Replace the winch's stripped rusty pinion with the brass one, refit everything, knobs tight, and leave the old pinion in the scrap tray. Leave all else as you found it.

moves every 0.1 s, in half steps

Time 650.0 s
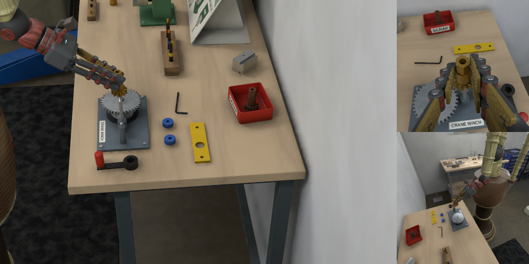C541 R450748586583556501502500400023e374608564

R497512497
R496510495
R497508497
R499508496
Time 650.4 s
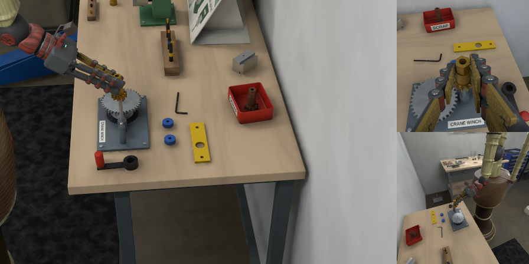C541 R450751586583556502503500400023e375611565

R499510498
R499510496
R499508498
R499506496
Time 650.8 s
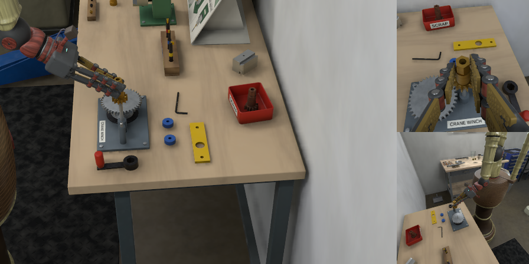C541 R450754586583556502503500400023e376613566

R497504497
hold
hold
hold
R499508498
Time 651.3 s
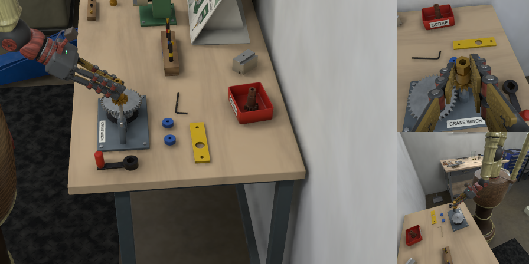C541 R450754586583556502503500400023e377614567

R499524498
R499538496e527536530
R497544497e536538538
R495542497e533536535
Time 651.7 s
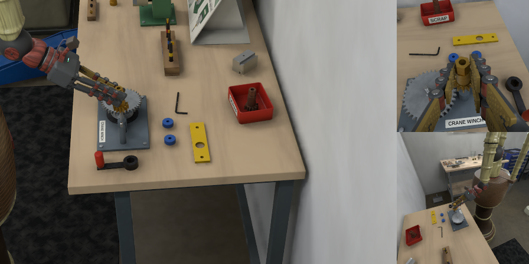C541 R451762586583556502503500400022e381620572

R495532497
R495522497
R495516495e517520518
R495516497e520518521
